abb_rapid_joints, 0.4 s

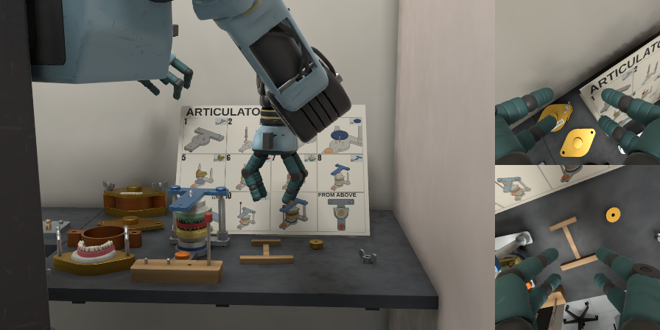R joints 44 5 -55 74 39 -99 121, 470 -10 118, -5 -1 -100, 34 -94 -1, 44, tips 18 -30 131, 19 30 131, -19 29 131, -19 -30 131. L joints 81 78 -87 126 -130 68 -33, 512 320 300, 60 12 -79, 5 -99 -11, 49, tips 18 33 116, 19 -33 116, -19 -32 116, -19 32 116. Torso joints 873. Base. Camera -428 -743 398, 73 65 -19, 66 -75 -1
T_ROB_R: MoveAbsJ [43.5,4.5,-55.5,73.8,39.0,-99.2,121.1], vmax, fine, tool0;
T_ROB_R: g_MoveTo 43.6;
T_ROB_R: Set_thumb [18.3,-30.1,131.1];
T_ROB_R: Set_index [18.6,29.7,131.1];
T_ROB_R: Set_middle [-18.6,29.5,131.0];
T_ROB_R: Set_ring [-18.6,-29.6,131.0];
T_ROB_L: MoveAbsJ [80.8,78.3,-87.5,126.3,-130.1,68.2,-32.9], vmax, fine, tool0;
T_ROB_L: g_MoveTo 49.2;
T_ROB_L: Set_thumb [18.5,32.6,116.0];
T_ROB_L: Set_index [18.6,-32.7,116.1];
T_ROB_L: Set_middle [-18.6,-32.3,116.1];
T_ROB_L: Set_ring [-18.6,32.5,116.0];
Set_torso [873.3];
Set_base [0.0,0.0,0.0];

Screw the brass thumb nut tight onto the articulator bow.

T_ROB_R: MoveAbsJ [46.5,3.7,-52.9,54.1,38.7,-88.0,112.1], vmax, fine, tool0;
T_ROB_R: g_MoveTo 43.9;
T_ROB_R: Set_thumb [18.3,-29.3,131.4];
T_ROB_R: Set_index [18.6,29.4,131.0];
T_ROB_R: Set_middle [-18.6,29.4,131.0];
T_ROB_R: Set_ring [-18.6,-29.9,131.0];
T_ROB_L: MoveAbsJ [80.8,78.5,-87.5,126.4,-130.1,68.2,-32.9], vmax, fine, tool0;
T_ROB_L: g_MoveTo 49.3;
T_ROB_L: Set_thumb [18.5,32.0,116.3];
T_ROB_L: Set_index [18.6,-33.0,116.2];
T_ROB_L: Set_middle [-18.6,-31.9,116.4];
T_ROB_L: Set_ring [-18.6,32.5,116.6];
Set_base [-0.2,0.0,0.0];
